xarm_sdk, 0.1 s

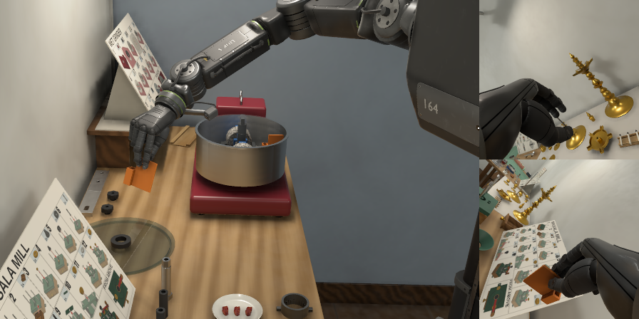R 492 -426 299, 37 12 -92, 70 62 36, 0, tips 13 32 105, 20 44 106, 6 44 105, -9 36 47, -18 35 43. L 501 309 304, 57 0 -82, -82 0 -57, 22, tips 12 -22 104, 18 -57 106, 3 -57 106, -11 -58 102, -23 -59 92. Base. Camera 801 633 795, -40 -82 -40, -91 42 5
right.set_servo_cartesian([491.9, -426.4, 298.9, 158.9, 8.3, 128.2])
right.set_gripper_position(0)
right.move_thumb(12.7, 32.4, 104.6)
right.move_index(20.0, 43.6, 105.9)
right.move_middle(5.8, 44.1, 105.3)
right.move_ring(-8.6, 35.9, 46.7)
right.move_little(-18.2, 34.7, 42.9)
left.set_servo_cartesian([501.0, 309.1, 303.7, -144.9, 0.2, -90.0])
left.set_gripper_position(237)
left.move_thumb(12.5, -21.8, 104.2)
left.move_index(18.2, -56.6, 105.6)
left.move_middle(2.8, -57.2, 105.6)
left.move_ring(-10.7, -57.6, 102.5)
left.move_little(-22.9, -59.1, 91.9)
base.move(0.0, 0.0, 0.0)

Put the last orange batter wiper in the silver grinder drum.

right.set_servo_cartesian([502.8, -463.0, 297.3, 155.6, 8.9, 116.2])
right.move_thumb(14.3, 50.6, 97.4)
right.move_index(18.0, 34.1, 102.1)
right.move_middle(4.7, 35.3, 100.8)
right.move_ring(-8.9, 35.3, 47.2)
right.move_little(-17.8, 34.7, 43.0)
left.set_servo_cartesian([500.9, 309.3, 303.6, -144.9, 0.2, -90.0])
left.move_index(18.1, -56.3, 105.5)
left.move_middle(2.9, -56.9, 105.5)
left.move_little(-23.5, -59.2, 91.9)
